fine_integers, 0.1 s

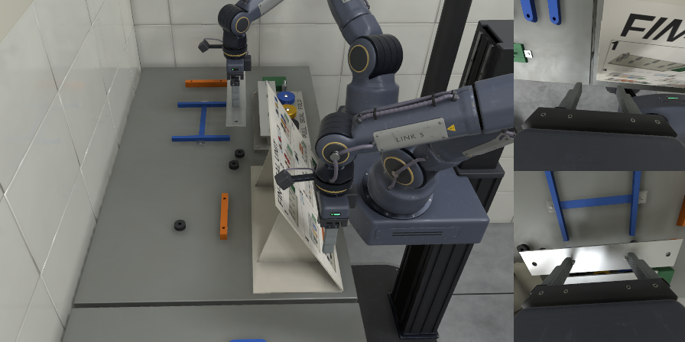R 427 -301 968, 0 0 -100, 0 -100 0, 105. L 252 327 1044, 0 0 -100, 0 -100 0, 65. Base. Camera 405 976 1759, -2 -76 -65, -100 3 0
42671,-30146,96841,31409,10,37,10539,25205,32669,104351,31398,22,-58,6451,0,0,0

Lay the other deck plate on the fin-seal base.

37678,-30167,97469,31411,-127,19,9552,25206,32661,104346,31394,15,-46,6451,-5,-6,-3
